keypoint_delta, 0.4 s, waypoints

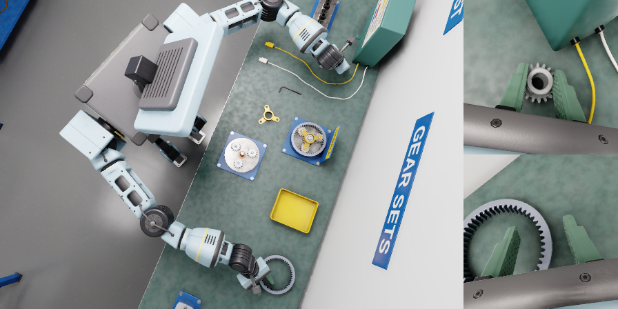R 109 1195 -292, 43 67 -60, -80 -2 -60, 53. L 468 1206 621, 55 77 33, 50 2 -87, 29. Base. Camera 2103, -1 98 17, 100 1 0

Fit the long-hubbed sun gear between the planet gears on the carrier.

R500500500 L476445487492500500528502452 B500500500
